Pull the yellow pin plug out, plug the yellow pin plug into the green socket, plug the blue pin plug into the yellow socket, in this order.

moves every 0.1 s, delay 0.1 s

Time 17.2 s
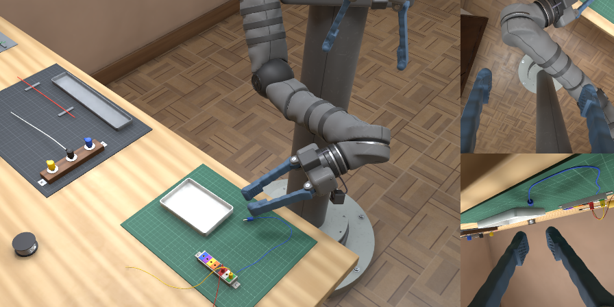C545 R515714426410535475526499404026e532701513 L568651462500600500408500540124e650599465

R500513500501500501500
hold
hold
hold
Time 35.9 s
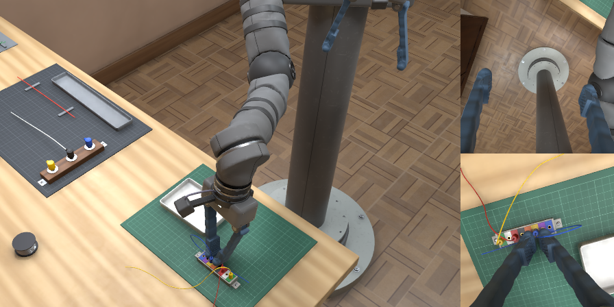C545 R500723400485598488434499575009e528679487 L568651462500600500408500540124e650599465

hold
R500499501
R502492503
R505484505
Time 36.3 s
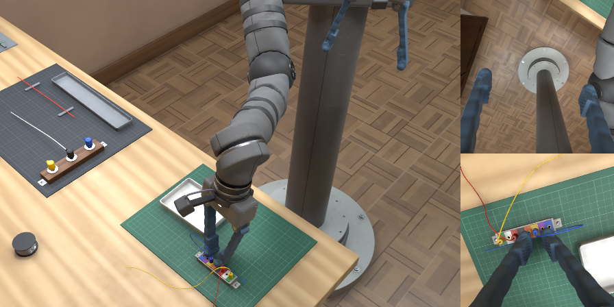C545 R500722401485598488434499575014e528679487 L568651462500600500408500540124e650599465

R508474507
R510468509500500500526
R511464511
R512463511
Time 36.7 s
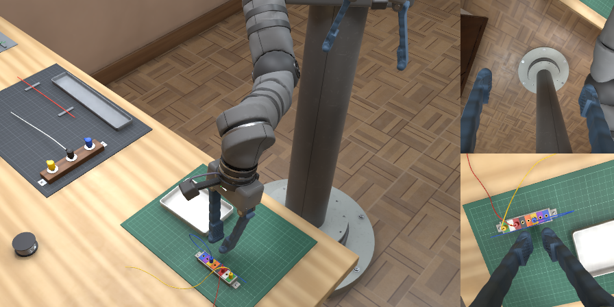C545 R504710404485598487434500575014e532679487 L568651462500600500408500540124e650599465

R511465511e510492496
R511469510e511491496
R508474509
R507480506
